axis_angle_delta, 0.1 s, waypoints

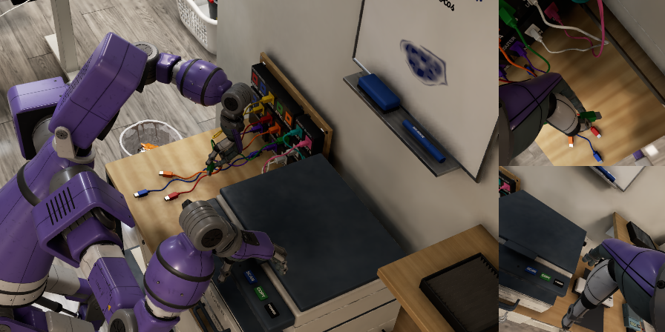R 341 -481 459, 0 0 -100, 100 0 0, 96, tips 15 -12 123, 21 106 124, 4 106 125, -13 107 122. L 487 109 155, -74 -1 -67, -67 -3 74, 3, tips 16 -34 124, 16 -60 125, 7 -45 63, -11 -44 56. Base. Camera -61 -1308 1675, 30 64 -71, 92 -38 4

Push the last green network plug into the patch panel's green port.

right position: 0.0 0.0 0.0; rotation: -0.23 -0.92 0.33 0.1
left position: 1.9 0.7 1.4; rotation: 0.49 -0.40 0.77 16.1; gripper: 0.0; thumb: 0.2 -1.8 -0.7; index: 0.3 1.8 -0.7; middle: 0.0 0.0 0.1; ring: 0.0 0.1 0.0
base: 0.0 0.0 0.0
